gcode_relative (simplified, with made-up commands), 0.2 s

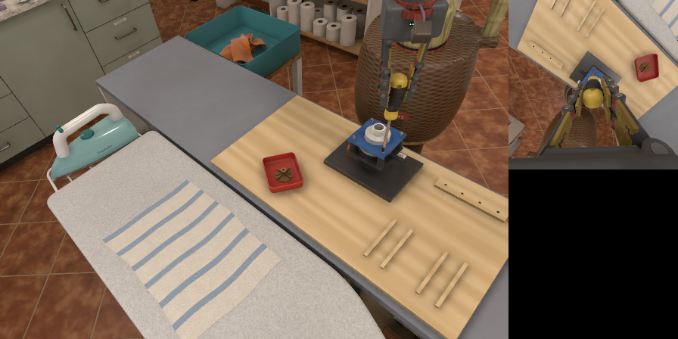R 578 -2 291, 0 1 -100, 32 -95 -1, 31. Camera 1192 33 747, -56 -35 -75, -41 90 -12

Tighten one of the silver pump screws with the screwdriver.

G91 G1 X-1.0 Y0.3 Z0.5 A0.0 B0.0 C23.4 S21.7
